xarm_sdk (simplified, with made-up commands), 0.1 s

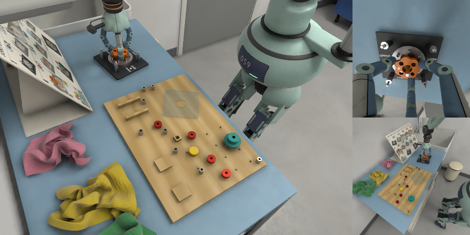R 480 -260 51, 0 0 -100, -26 -97 0, 49, tips 0 -45 146, 22 13 146, -24 14 147. Base. Camera 739 479 606, -38 -52 -77, -85 53 6
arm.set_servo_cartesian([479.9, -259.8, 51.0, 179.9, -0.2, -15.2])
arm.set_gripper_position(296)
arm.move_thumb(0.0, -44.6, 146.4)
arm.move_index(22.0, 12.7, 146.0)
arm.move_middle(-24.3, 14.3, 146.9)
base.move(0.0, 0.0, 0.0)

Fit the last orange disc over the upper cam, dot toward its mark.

arm.set_servo_cartesian([480.6, -260.7, 49.1, 179.9, -0.2, -15.2])
arm.set_gripper_position(207)
arm.move_thumb(0.0, -42.6, 145.9)
arm.move_index(19.3, 11.2, 145.0)
arm.move_middle(-20.7, 12.2, 145.5)
